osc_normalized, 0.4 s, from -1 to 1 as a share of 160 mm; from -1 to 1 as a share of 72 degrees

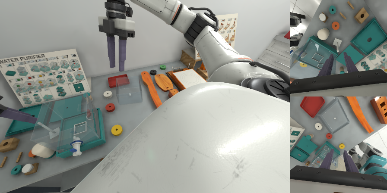R 470 -274 319, -6 28 -96, -99 -17 2, 40. L 641 97 174, 8 -24 -97, 95 32 0, 42. Base. Head -49 49. Camera 122 -59 568, 44 -50 -75, -75 -66 0

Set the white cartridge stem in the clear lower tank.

[0.000, 0.000, 0.000, 0.000, 0.000, 0.000, 0.38, -0.004, 0.003, -0.018, 0.000, 0.000, 0.000, 0.35, 0.000, 0.000, 0.000, 0.000, 0.000]
